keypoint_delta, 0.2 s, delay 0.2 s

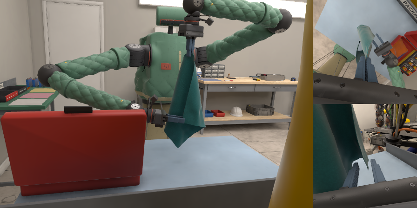R 123 297 996, 100 10 -1, 0 -8 -100, 30. L 148 10 1055, 0 100 0, -78 1 -63, 2. Base. Camera 504, 1 22 97, 100 -4 0

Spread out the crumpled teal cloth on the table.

R514501500499500500499500500 L500500500503499503496499498 B500500500
